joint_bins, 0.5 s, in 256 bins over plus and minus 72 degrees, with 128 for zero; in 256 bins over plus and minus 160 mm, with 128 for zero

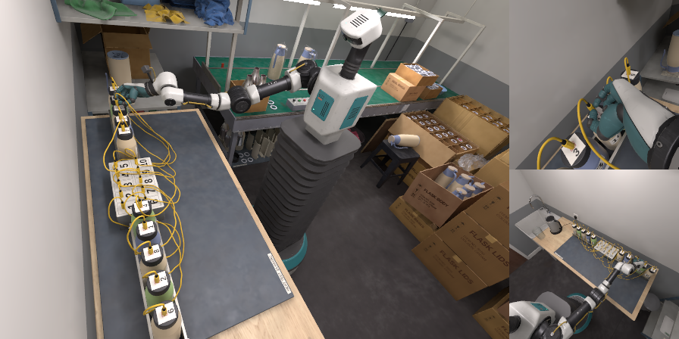R joints 58 17 41 -12 -41 91, 765 -466 220, 79 21 -58, 25 -97 -1, 0, tips 18 37 106, 18 58 108, 7 45 62, -10 43 56, -22 41 51. Torso joints 427. Base. Camera 963 549 870, -54 -49 -68, -79 57 21

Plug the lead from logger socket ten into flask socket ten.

128 128 127 128 129 128 0 128 127 128 128 129 128 128 128 128 128 128 128 128 128 128 128 128 128 128
